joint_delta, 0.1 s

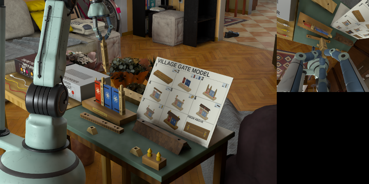R joints -23 7 78 -13 93 131, 413 117 385, -5 -19 -98, -30 -93 19, 10, tips 0 -13 146, 12 6 146, -12 5 146. Torso joints 210. Base. Camera -877 -978 812, 76 53 -38, 57 -82 -1

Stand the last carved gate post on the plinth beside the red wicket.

R449487525513485538490i497499499m502500499 B500500500
